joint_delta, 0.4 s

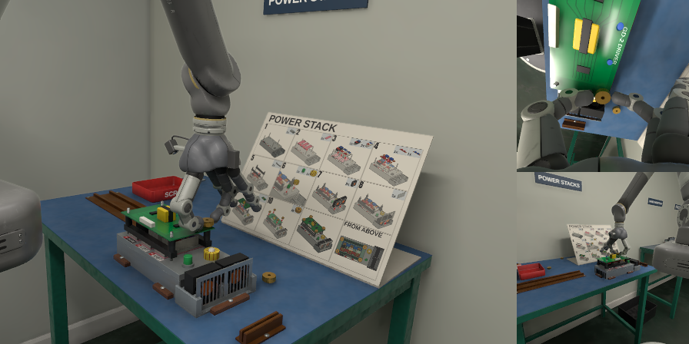R joints 47 24 36 127 -35 42 -2, 462 -107 102, 0 0 -100, 100 -5 0, 28, tips 0 -27 157, 30 121 160, 0 25 160, -30 124 157. Torso joints 748. Base. Camera -133 -564 391, 84 49 -24, 52 -85 6

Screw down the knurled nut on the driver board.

R571527584499427521114493t500504500i500503497m500496500r500500500 B500500500
